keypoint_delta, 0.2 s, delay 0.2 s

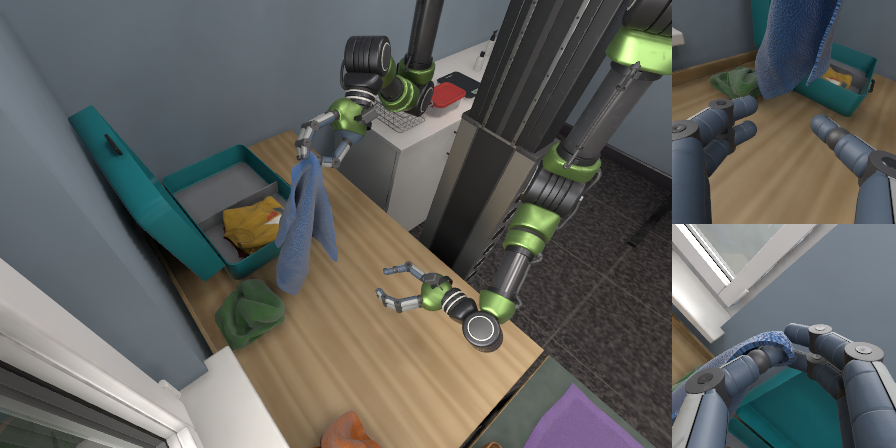R -39 417 505, -67 23 -71, -54 -81 25, 0, tips 0 -5 141, 12 9 145, -12 6 144. L 146 736 429, -91 25 33, 31 -11 94, 44, tips 0 31 145, 12 -30 147, -12 -30 147. Base. Camera 942, 3 77 64, 100 -3 0

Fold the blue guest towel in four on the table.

R503499498499501500499501500t500522486i500480489m500482491 L502501499502498504499500496t500500500i500500500m500500500 B489542502
